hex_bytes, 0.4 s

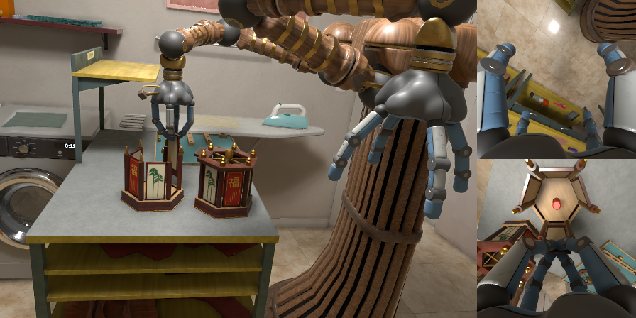R -178 335 1127, 4 100 4, -1 -4 100, 5, tips 0 -13 177, 11 -2 176, -1 12 176, -13 1 176. L 296 204 569, 0 100 0, -2 0 100, 195, tips 0 110 179, 110 0 179, 0 -110 179, -110 0 179. Base. Camera 544, 3 33 94, 99 -10 0

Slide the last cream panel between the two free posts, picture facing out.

8117F6964800800800FFF8008007F480080080080E8017F48007F2800800800800800800800000800800800800800800800800800800800800800800800
